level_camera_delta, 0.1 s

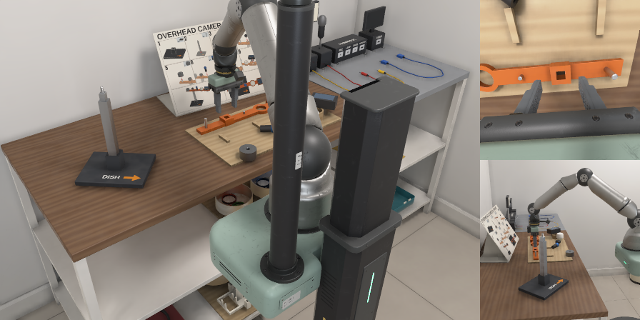R -56 736 1428, 0 100 0, -80 0 -60, 56. Base. Camera 809, -1 56 83, 100 1 0

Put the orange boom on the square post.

R500506500500500500500 B500500500
